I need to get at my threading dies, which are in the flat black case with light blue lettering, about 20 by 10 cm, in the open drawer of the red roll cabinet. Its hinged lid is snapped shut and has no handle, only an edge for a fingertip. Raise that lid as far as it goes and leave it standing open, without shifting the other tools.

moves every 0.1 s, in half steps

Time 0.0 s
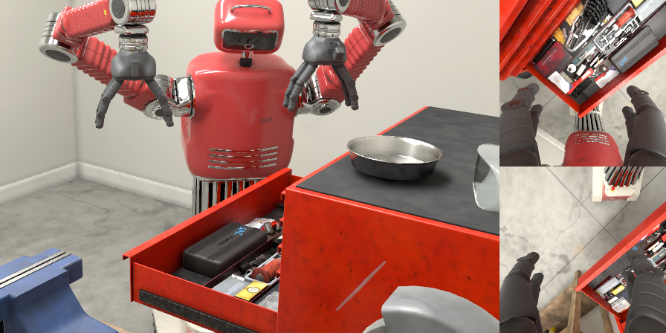C518 R443590597500600500597500523126t518426647i518574647m482574647r482426647e391557656 L544581615500600500403500477126t518574647i518426647m482426647r482574647e587541682

R500496502 L500496502
R504498494500504498500 L494498500498494500500t500496500i500504500m500504500r500496500
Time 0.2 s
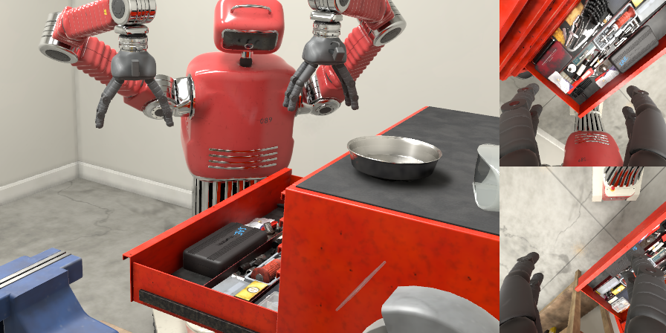C518 R443590597500600500597500523126t518426647i518574647m482574647r482426647e391556656 L544581615500600500403500476126t518574647i518426647m482426647r482574647e587541682

R516502481500510494500 L486502497498484502500t500493500i500507500m500507500r500493500
R527508466503516490500 L477512492496470504500t500490500i500510500m500510500r500490500
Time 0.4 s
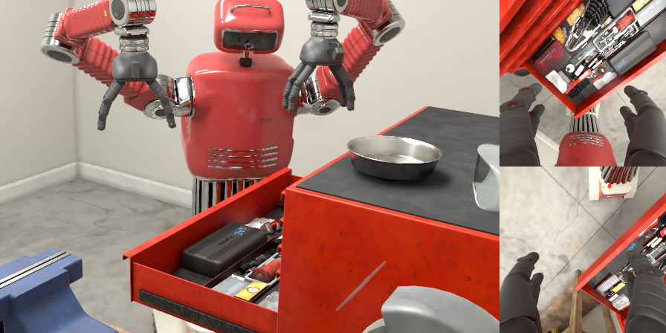C518 R444591595502600500598498520126t518426647i518574647m482574647r482426647e393557655 L543582614500600499404499472125t518570647i518430647m482430647r482570647e587541682

R540514449503524488500 L469522486494456504500t500489500i500511500m500511500r500489500
R547522439503528486500e545504463 L463532483494450504500t500491500i500511500m500511500r500489500
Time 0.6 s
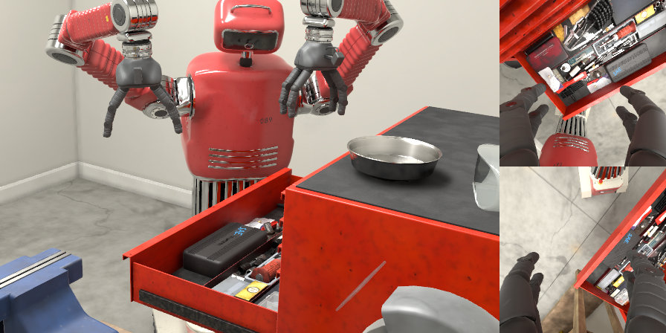C518 R450593588507600502599492509126t518426647i518574647m482574647r482426647e397557651 L539585612498600496412497453108t518562647i518438647m482438647r482562647e585541681

R549530438503530484500e545508463 L459540485494448504500t500493500i500511500m500511500r500489500
R547534437503530484500e541516465 L459546485494446506500t500495500i500510500m500510500r500490500
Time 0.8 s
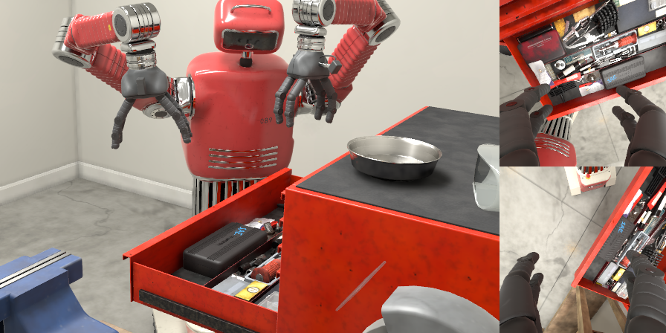C518 R455597581513599502599487497126t518426647i518574647m482574647r482426647e402558647 L534590610498600494423494437097t518557647i518445647m482445647r482555647e583541681

R547538439503530484500e539522463 L459550485492446505500t500495500i500504500m500504500r500496500e487506487
R549540438501530482500e539526465 L459558485492446505500t500494500i500504500m500504500r500496500e487510483
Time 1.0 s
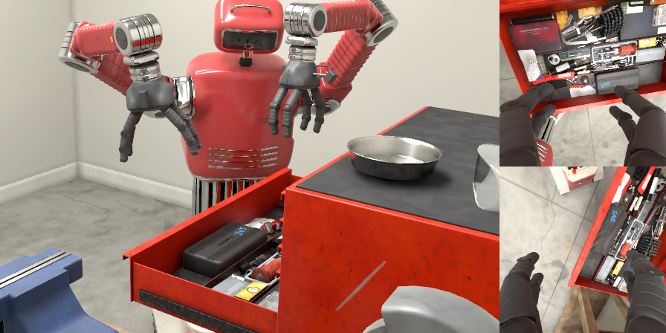C518 R461601574519598502597481486126t518426647i518574647m482574647r482426647e406560643 L530596608498600490437491423091t518554647i518448647m482448647r482552647e581541679

R549544440501530484500e539528465 L461562483494448506500t500501500i500506500m500506500r500494500e479510484
R547548439503530484500e541532465 L459566485494448504500t500492501i500520499m500520499r500480499e471508486
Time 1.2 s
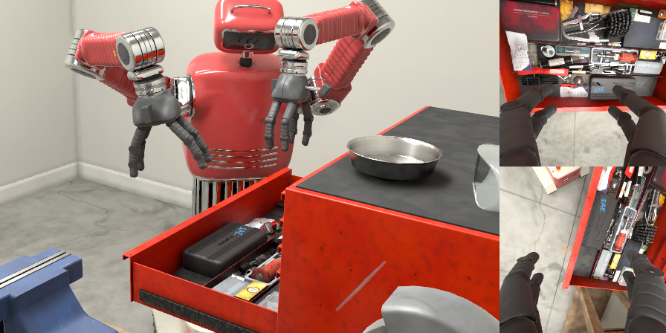C518 R466607568525597501594476475126t518426647i518574647m482574647r482426647e411563639 L526604606498599488454488412086t518553647i518451647m482451647r482549647e579542678

R547548439503528484500e541534467 L461568485494448504500t500501500i500501500m500501500r500499500e476518478
R547554439501530484500e543540467 L459574485492446505500t500497500i500496500m500496500r500504500e474522472
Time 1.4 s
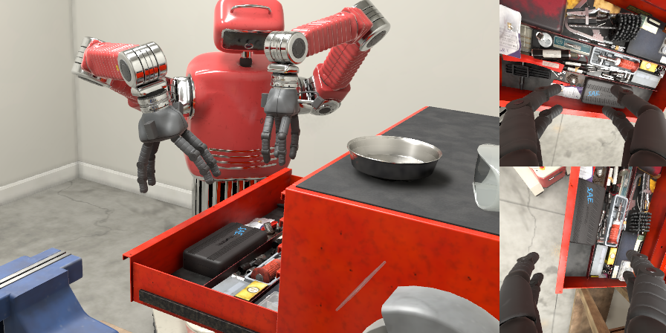C518 R470611562530595500590472467126t518426647i518574647m482574647r482426647e416567635 L523609604499599486468486406074t518550648i518460647m482460647r482540647e576544675

R547558439501530484500e543544465 L461576483492448505500i500490500m500490500r500510500
R545556441503528484500e548544472 L461576485492450503500
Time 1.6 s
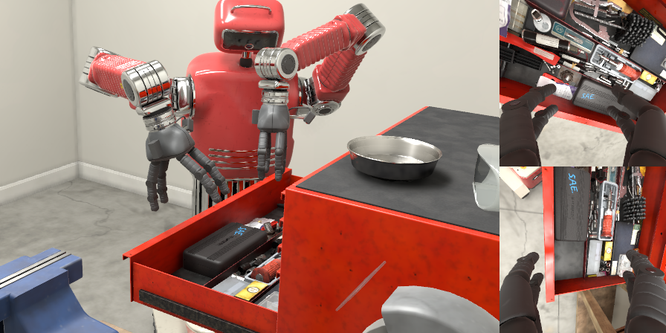C518 R477619554536593497582466454126t518426647i518574647m482574647r482426647e421571631 L517620602501598482492482402083t518551647i518451647m482451647r482549647e572546673

R542552445503526484500 L463574487494452504500
R535542457501522488500 L471560488494462504500
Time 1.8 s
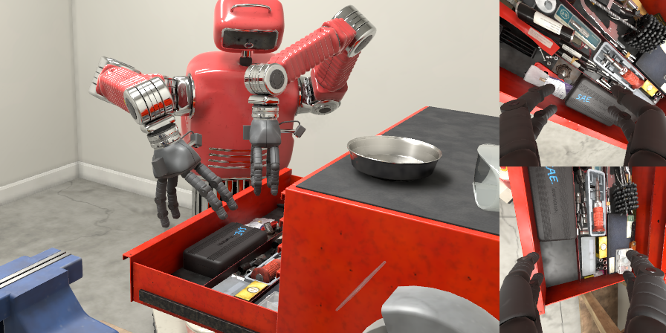C518 R481625548541591495576463447126t518426647i518574647m482574647r482426647e427576628 L514628600503598481508480402084t518550647i518450647m482450647r482550647e566547671

R524532470501516492500 L481544492496472504500t500500499e475520484
R513514485498508496500 L488522497498484502500e493518487
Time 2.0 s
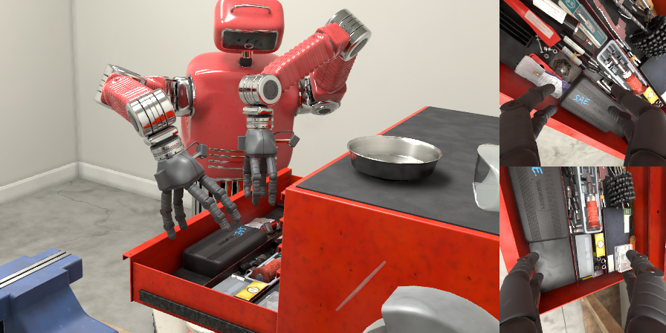C518 R484628545543590493572461443126t518426647i518574647m482574647r482426647e430580627 L512633599504598480517479404084t518550647i518450647m482450647r482550647e563549669

R506502496
hold
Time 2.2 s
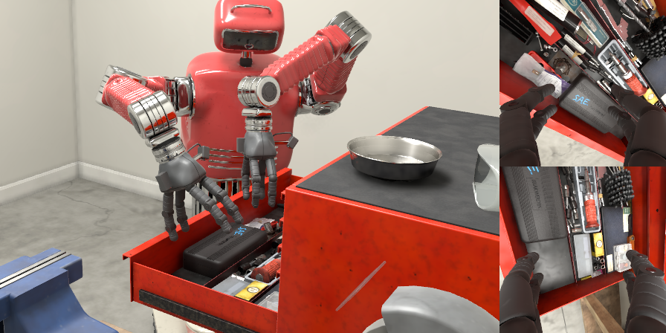C518 R484628545543590492572461443126t518426647i518574647m482574647r482426647e431581626 L511633599504598480518479404084t518550646i518450647m482450647r482550647e563551668

hold
hold
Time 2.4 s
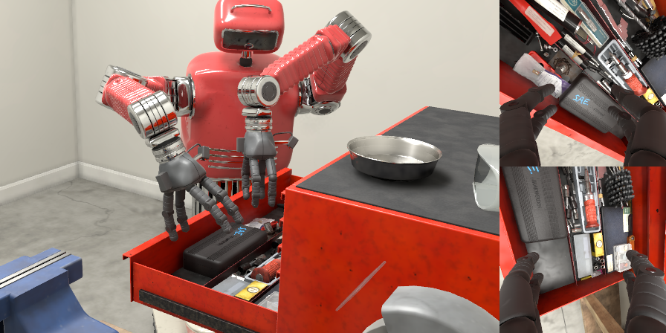C518 R484628544543590492572461443126t518426647i518574647m482574647r482426647e431581626 L512633599504598480518479404084t518550646i518450647m482450647r482550647e563550668

hold
hold
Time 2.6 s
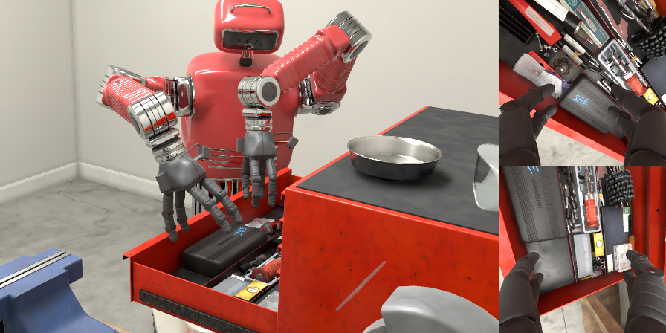C518 R484628545543590492572461443126t518426647i518574647m482574647r482426647e431581626 L512633599504598480518479404084t518550646i518450647m482450647r482550647e563551668

R498492504 L500494504
hold
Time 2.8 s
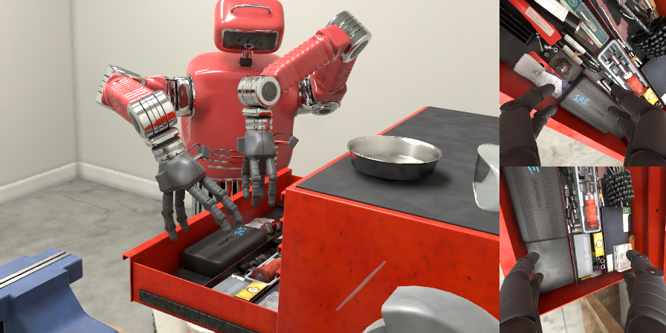C518 R484628545543590492572461443126t518426647i518574647m482574647r482426647e431580627 L512633599504598480518479404084t518550646i518450647m482450647r482550647e563550668

L500494502
hold
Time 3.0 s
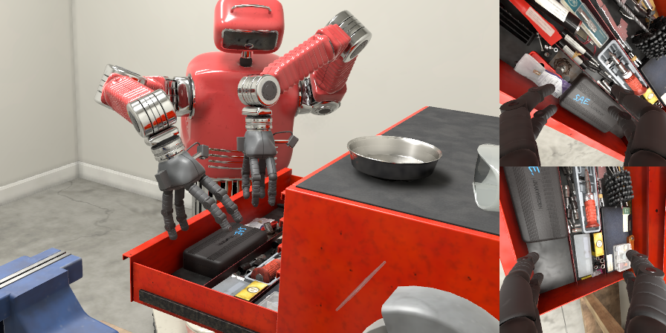C518 R484628545543590492572461443126t518426647i518574647m482574647r482426647e430580627 L512633599504598480518479404084t518550646i518450647m482450647r482550647e563550668

hold
R498522502 L496516500
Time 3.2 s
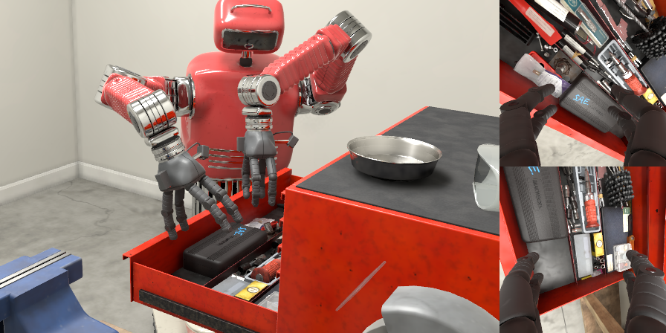C518 R484628545543590492572461443126t518426647i518574647m482574647r482426647e430580627 L511633599504598480518479404084t518550646i518450647m482450647r482550647e563550668

R496546504 L494538496
R494566504 L494554496
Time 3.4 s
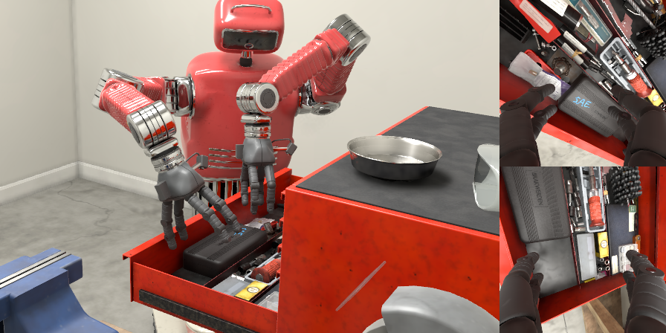C518 R483635545543590492572461443126t518426647i518574647m482574647r482426647e429583626 L511639598504598480518479404084t518550646i518450647m482450647r482550647e563552667

R498570506e480524498 L496554498
R501564508 L496552500e499530482
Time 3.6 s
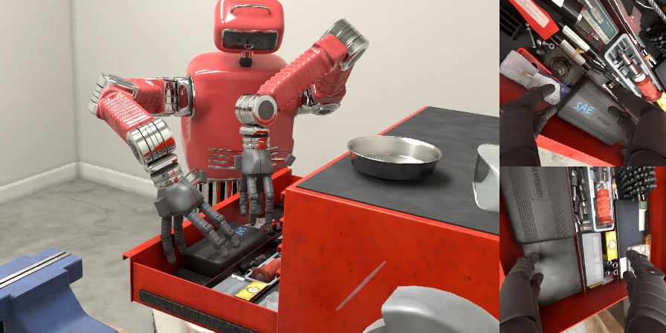C518 R483643546543590492572461443126t518426647i518574647m482574647r482426647e426585626 L510645598504598480518479404084t518550646i518450647m482450647r482550647e562555665

R501550508 L498544498e508534481
R503534508 L498530496e507528485
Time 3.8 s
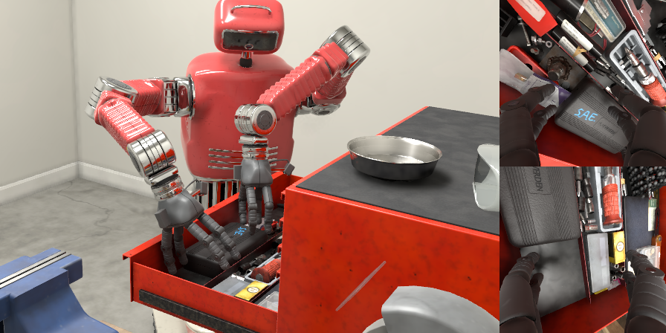C518 R483647546543590492572461443126t518426647i518574647m482574647r482426647e425588626 L510649598504598480518479404084t518550646i518450647m482450647r482550647e562559663

R505516510 L496512494
R507504517 L493500487
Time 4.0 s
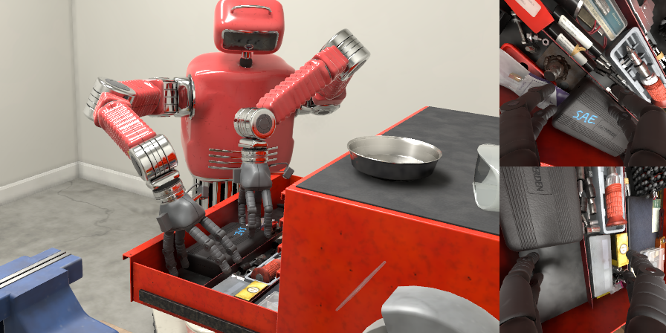C518 R484650547543590492572461443126t518426647i518574647m482574647r482426647e424588626 L510651597504598480518479404084t518550646i518450647m482450647r482550647e562561662

R507500517 L492498479
R509498515 L492498473
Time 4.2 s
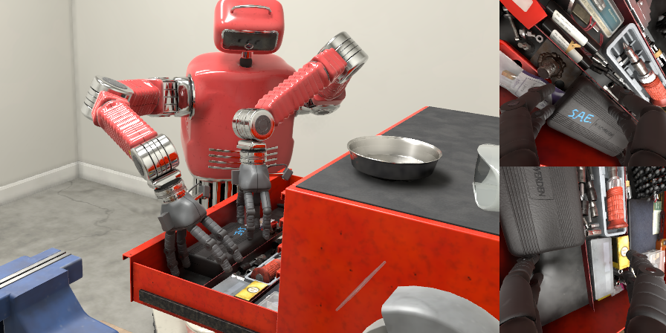C518 R485650548543590492572461443126t518426647i518574647m482574647r482426647e423588626 L509651595504598480518480404084t518550646i518450647m482447646r482550647e561562661

R511496517 L492496475e491524487
L493498483m500509501e499518492
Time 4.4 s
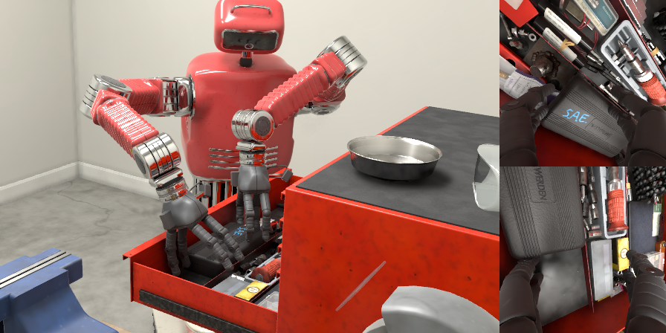C518 R485650549542590491573460444126t515427647i518574647m482574647r482426647e422587627 L509651592504598481517480403084t518550646i518450647m482437644r482550647e560565659

Rt503499500 Lm500515502
R507498509504504498500t505499500 Lm500519503
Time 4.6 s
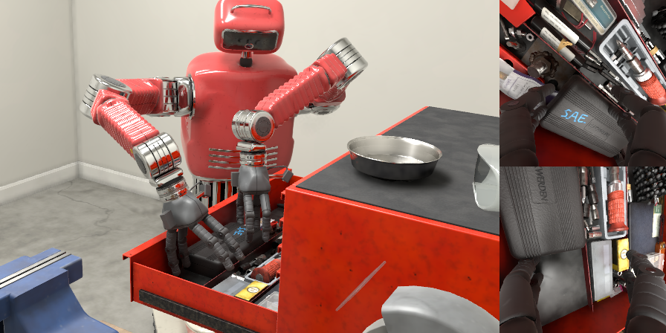C518 R485650550542590491573460444126t515427647i518574647m482574647r482426647e422587627 L509651592504598481516480403084t518550646i518450647m482436644r482550647e561566659

Lm500522503
Rt506498499 Lm500525503
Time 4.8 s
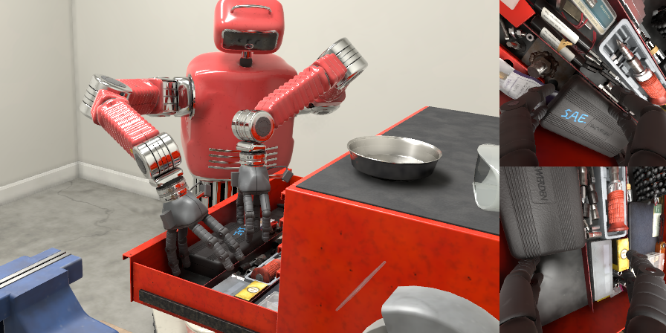C518 R485650549542590491573460444126t515427647i518574647m482574647r482426647e422587627 L509651592504598481516481403084t518550646i518450647m482437644r482550647e561566659

R507500509t505498499 Lm500527502
R507500511 L492496493m500529502
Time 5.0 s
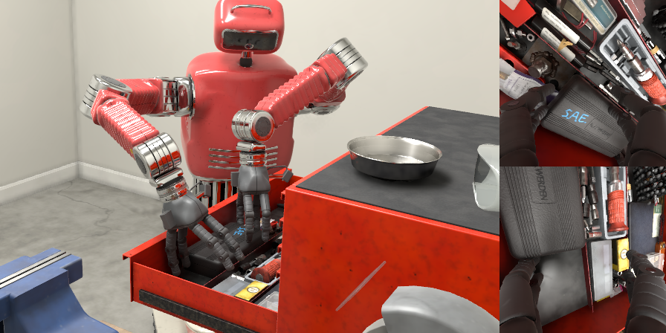C518 R485650549542590491573460445126t515427647i518574647m482574647r482426647e422587627 L509651592504598481516481403084t518550646i518450647m482438645r482550647e561566659

R509502513t506498499 L493496491498494504500m500531502
R511504515506504496500 L493496489498494506500m500533501
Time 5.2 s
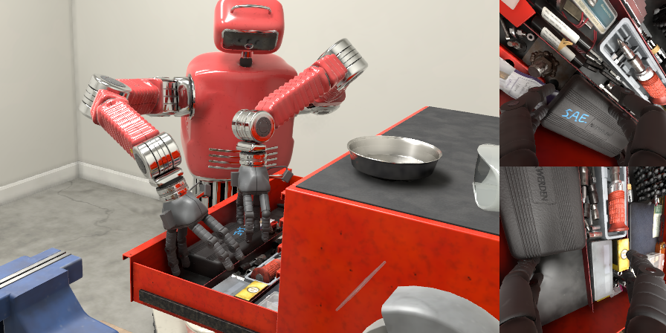C518 R485650550542590491573460445126t515427647i518574647m482574647r482426647e421587627 L509651592503598482515482403084t518550646i518450647m482438645r482550647e561566659

R513506517t507497499 L495496490499494508500m500535501
R515506517t509497499 L495496488501492510500m500537500
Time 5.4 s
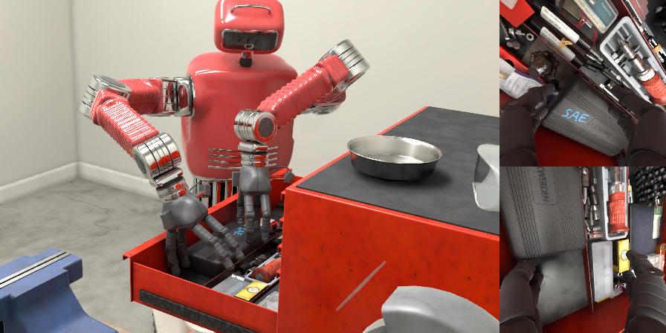C518 R485650550542590492574460445126t514428647i518574647m482574647r482426647e421587627 L509651592501599483515483403084t518550646i518450647m482438645r482550646e562567659

R515508517 L495496488503492512500m500539500
Rt511496499 L495498486505492516500m500541499
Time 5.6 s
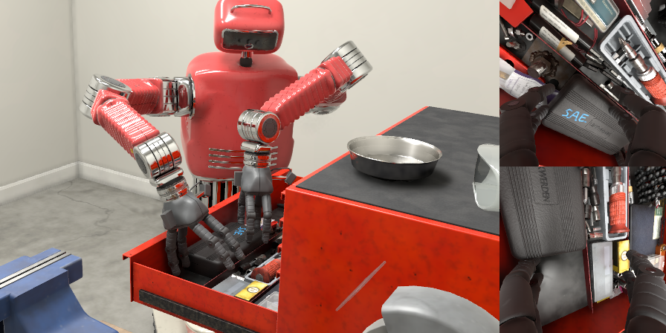C518 R485650550542590492574460446126t514428647i518574647m482574647r482426647e422587627 L509651592498599484515484402084t518550646i518450647m482439645r482551646e564567658

R513510517508508495500t511496498 L495498486509490519500m500543498
R515510515t512495498 L495500486511490519500m500545497
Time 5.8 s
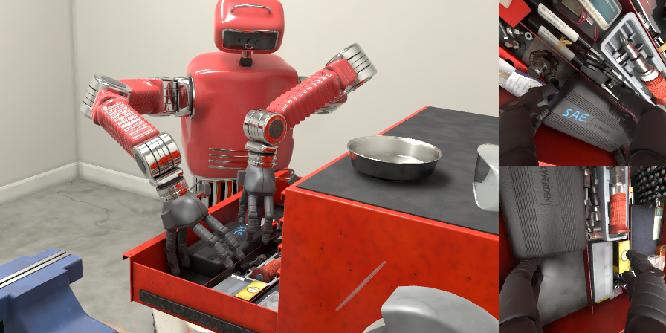C518 R485650550542590492574461446126t515429648i518574647m482574647r482426647e422587627 L509651592492599486515487402084t518550646i518450647m482439646r482552645e567569658

L495502486513490517500m500547496r500499502
Rt511494497 L495504486513488517500m500548495r500498503
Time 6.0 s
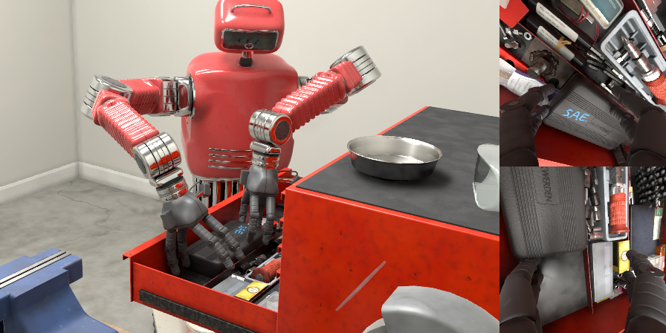C518 R485650550542590492575461446126t515428648i518574647m482574647r482426647e422587627 L510651592488598488515489402084t518550646i518450647m482440646r482552645e569570658

R515512517t511494497 L493504485515488515500m500549494
Rt512494497 L491502487511488511500m500550494r500496503
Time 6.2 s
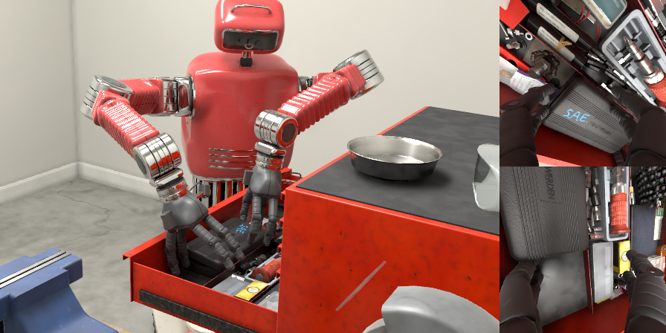C518 R485650550542590492575461446126t515428647i518574647m482574647r482426647e422587627 L510650592485598490515493401084t518550646i518450647m482440646r482553646e571572657

Rt512493497
Rt513493496 Lr500495503
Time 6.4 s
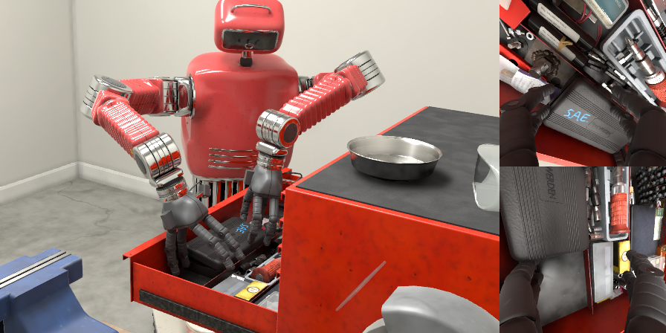C518 R485650550542590492575461447126t515428647i518574647m482574647r482426647e422587627 L510650592483598491516494401084t518550646i518450647m482441646r482553646e572572657

Rt513492496 Lr500494502
R515510515t514492495 Lr500493502
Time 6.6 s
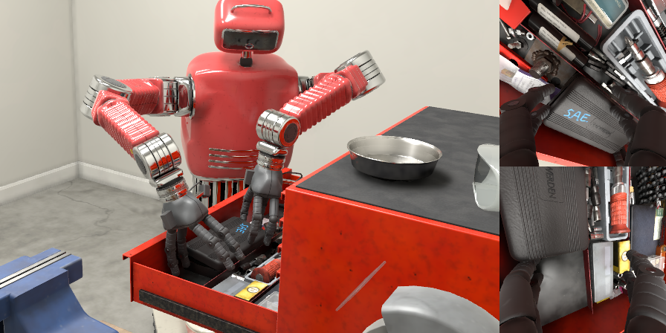C518 R485650550542590492575460447126t516428647i518574647m482574647r482426647e422587627 L510650592483598491516494401084t518550646i518450647m482441646r482553647e572572657

L489500487504488500500
R515508515t514492495 L491492487r500492502
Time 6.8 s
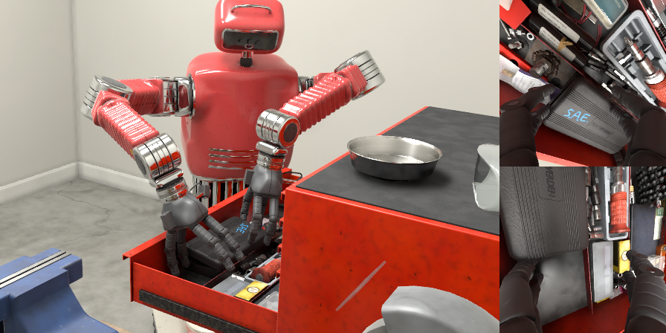C518 R485650550542590492575461447126t517427647i518574647m482574647r482426647e422588627 L510650592484598492516494401084t518550646i518450647m482441646r482553647e572572657

R513508515 L495480488502488498500
R513506515 L501468486498488498500r500491501
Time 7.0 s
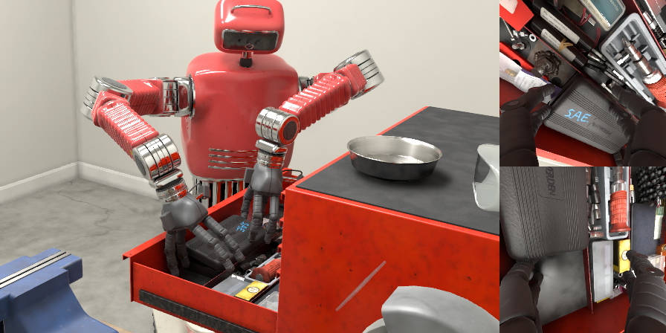C518 R485650549542590492575461447126t519427646i518574647m482574647r482426647e422588626 L511648592485599492516495401084t518550646i518450647m482443646r482549648e572572657

R511506515t512492496 L509460485494488496500
R511504513 L519456481492490493500r500500499
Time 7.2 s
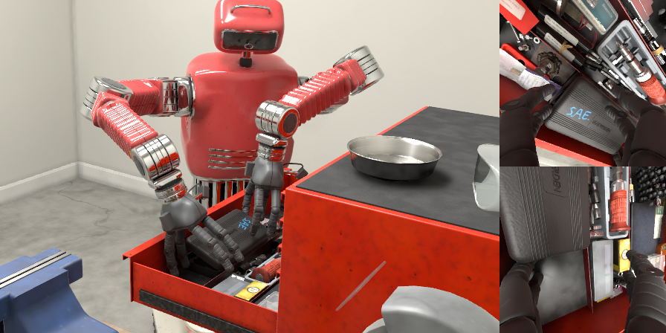C518 R485650549542590492574460446126t519427647i518574647m482574647r482426647e422588626 L512644592487599491517493402084t518550646i518450647m482445646r482545648e571570658

R509504511 L528458480493490491500r500504498
R509504509t511491495 L534464479493490491500m500544494
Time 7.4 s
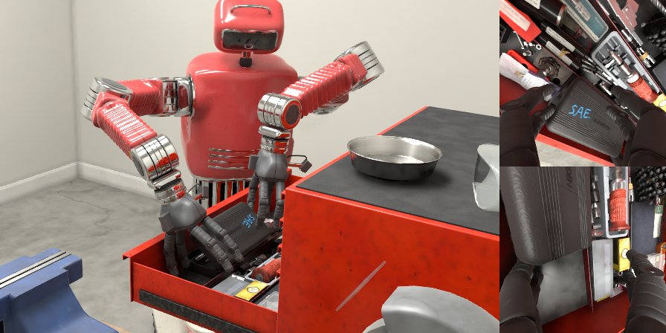C518 R484650549543590492574460446126t521427647i518574647m482574647r482426647e422588626 L515640591490599489517491402084t518550646i518450647m482450646r482547647e572567659

R507504509t510491495 L538470477491492491500r500504499
R508502507 L540478475491494489500
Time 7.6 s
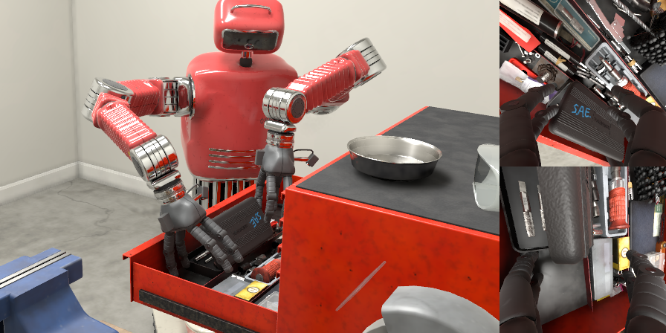C518 R484650548543590492574460446126t522426647i518574647m482574647r482426647e423589626 L520637589493599488517489402084t518550646i518450647m482456646r482549647e573565660

R506502506 L538484477491494489500m500535495
R504500506 L536490477491494491500m500531495
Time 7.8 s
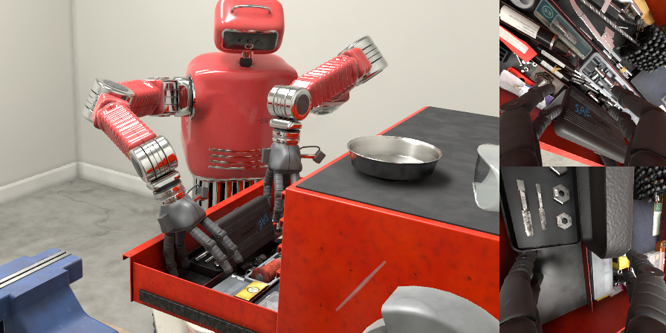C518 R484650548543590492573460445126t523425646i518574647m482574647r482426647e423589626 L524636587497599486517486402084t518550646i518450647m482461646r482550647e574564661

L532496476491494491500m500526496
Rt506494496 L526500476491494491500m500522497
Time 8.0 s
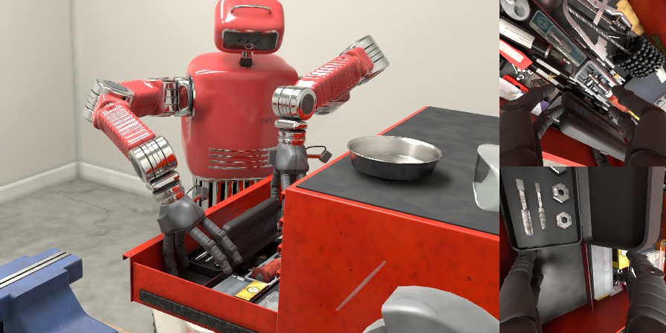C518 R484650547543590492573460445126t523425646i518574647m482574647r482426647e423589626 L528636585500599484517484403084t518550646i518450647m482463646r482550647e575564661

Rt505494496 L520502477490494493500m500519498
Rt504494496 L514502481492496495500m500517499
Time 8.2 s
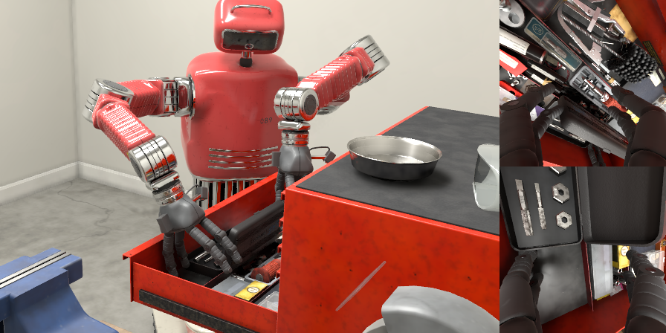C518 R484650547544590492573460445126t523425646i518574647m482574647r482426647e423589626 L531636584502598482517482403084t518550646i518450647m482462647r482550647e575564661

L507502487m500515499
Rt503495497 L501502490494496498500m500514499
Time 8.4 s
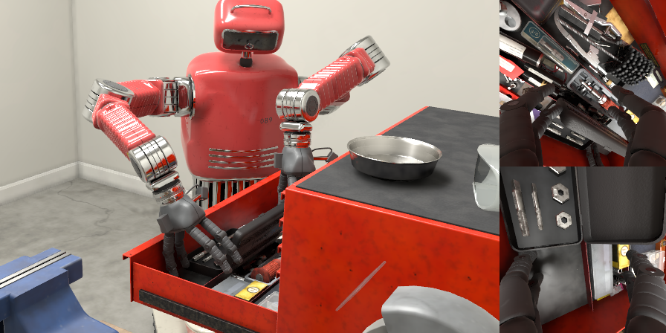C518 R484650548544590492573460444126t523425645i518574647m482574647r482426647e423589626 L532636583503598481516481403084t518550646i518450647m482460647r482550647e575564661

Rt503495498 L499502492m500512499
Rt502495498 Lm500510499
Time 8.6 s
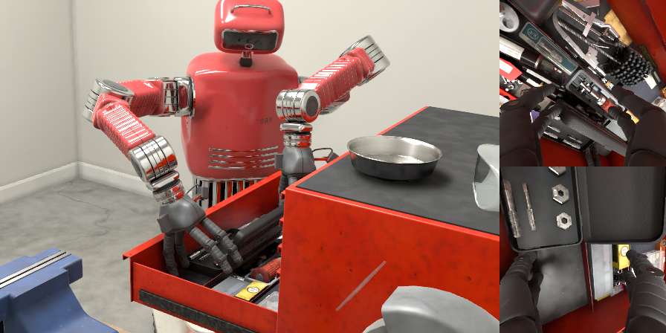C518 R484650548544590492573460444126t522425646i518574647m482574647r482426647e423589626 L532637582504598480516480403084t518550646i518450647m482459647r482550647e575564661

Lm500509500
Rt502496498 Lm500508500
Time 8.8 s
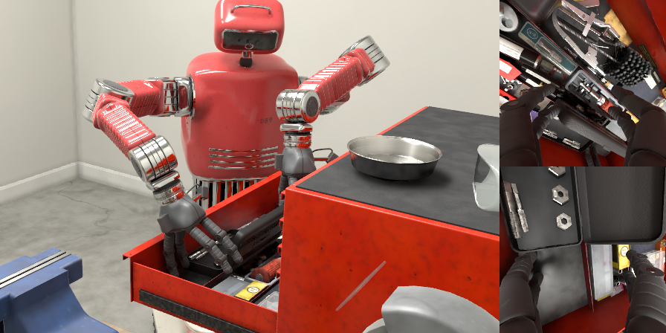C518 R484650548544590493573460444126t521425646i518574647m482574647r482426647e423589626 L532637582504598480517480403084t518550646i518450647m482457647r482550647e575564661

Rt501496498 L494498498m500507500
R502500504 L496498502m500506500
